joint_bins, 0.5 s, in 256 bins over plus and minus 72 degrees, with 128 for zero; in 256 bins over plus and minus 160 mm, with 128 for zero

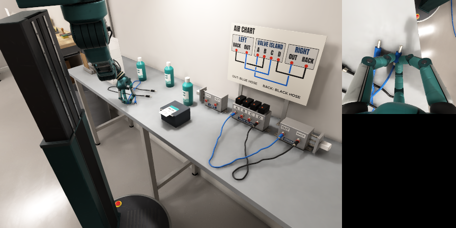R joints -99 41 42 -37 -101 -76, 69 457 875, -2 -13 -99, -99 16 0, 6, tips 0 -18 152, 7 4 148, -7 4 148. Torso joints 772. Base. Camera 288 -788 1575, 3 83 -55, 99 -8 -7

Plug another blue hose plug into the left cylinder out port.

131 125 149 125 112 119 43 128 127 130 130 128 131 126 129 131 128 128 128 128
